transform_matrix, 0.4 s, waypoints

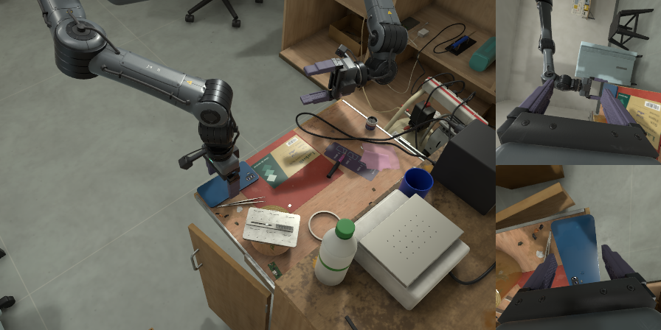R 511 44 781, 1 1 -100, -94 -33 -1, 85. L 393 311 937, 0 -100 0, 0 0 -100, 90. Camera 1135 -69 1696, -57 17 -80, 29 96 -1
right matrix: 0.334 -0.943 0.007 0.511 -0.943 -0.334 0.012 0.044 -0.009 -0.011 -1.000 0.781; gripper: 0.085
left matrix: -1.000 0.002 0.001 0.393 -0.001 -0.001 -1.000 0.311 -0.002 -1.000 0.001 0.937; gripper: 0.090

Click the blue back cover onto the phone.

right matrix: 0.334 -0.942 0.006 0.491 -0.942 -0.334 0.013 0.044 -0.010 -0.010 -1.000 0.845
left matrix: -1.000 0.003 0.001 0.393 -0.001 -0.002 -1.000 0.311 -0.003 -1.000 0.002 0.937
